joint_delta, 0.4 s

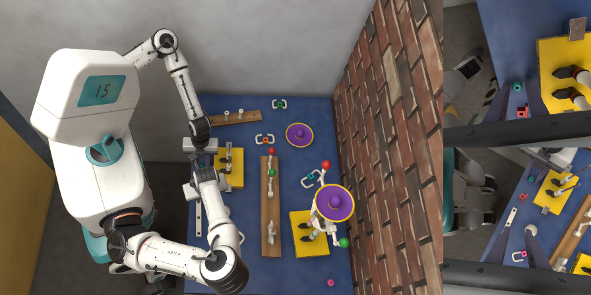R joints 134 38 -128 137 -70 53 -4, 299 -116 215, 1 16 -99, 100 -7 0, 34. L joints 93 25 -126 110 85 -47 150, 351 71 17, -7 -16 -98, 92 -39 0, 34. Torso joints 395. Base. Camera 177 -539 1474, 17 41 -90, 93 -37 1

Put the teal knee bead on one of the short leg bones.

R500500500500501500500500 L499500500500499500501466
